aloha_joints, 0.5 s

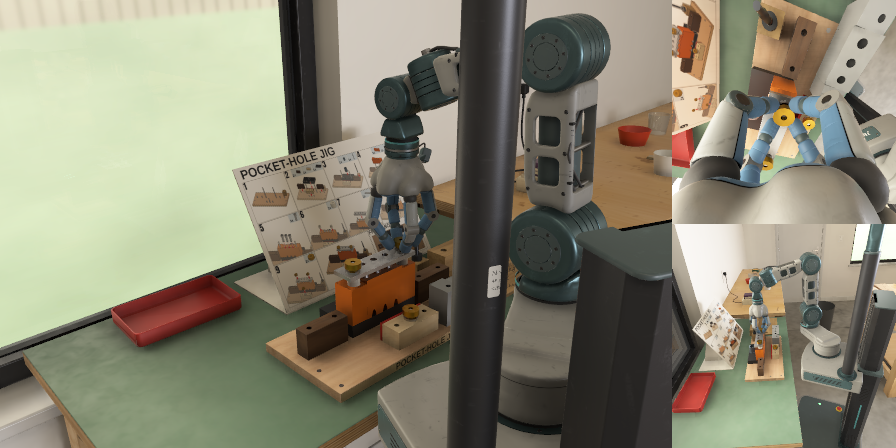R joints 41 -69 -4 119 -1 65 -147, 444 27 142, 0 0 -100, -100 9 0, 25, tips 0 -22 158, 23 0 158, 0 22 158, -22 0 158. Torso joints 582. Base. Camera -545 454 609, 89 -27 -37, -31 -95 -4
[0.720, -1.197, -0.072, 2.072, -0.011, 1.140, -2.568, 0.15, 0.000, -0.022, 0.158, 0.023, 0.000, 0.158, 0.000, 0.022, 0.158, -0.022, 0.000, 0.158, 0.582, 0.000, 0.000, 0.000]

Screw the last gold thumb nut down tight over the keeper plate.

[0.692, -1.166, -0.086, 2.089, -0.005, 1.141, -1.465, 0.05, 0.000, -0.012, 0.153, 0.007, 0.000, 0.150, 0.000, 0.007, 0.150, -0.006, 0.000, 0.150, 0.583, 0.000, 0.000, 0.000]
